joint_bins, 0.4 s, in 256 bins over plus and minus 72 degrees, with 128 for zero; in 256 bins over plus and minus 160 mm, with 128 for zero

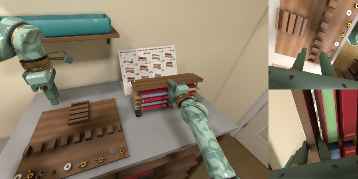R joints 40 0 -26 83 26 -26 -88, 687 5 174, 86 50 0, 0 -1 -100, 25. L joints 109 82 -82 118 -129 135 -62, 373 401 231, -2 0 -100, -76 -65 1, 34. Torso joints 311. Base. Head 18 37. Camera 160 27 511, 76 24 -60, 31 -95 0

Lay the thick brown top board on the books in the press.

125 129 129 134 128 126 129 55 128 128 128 128 128 128 128 78 128 128 128 128 128 128
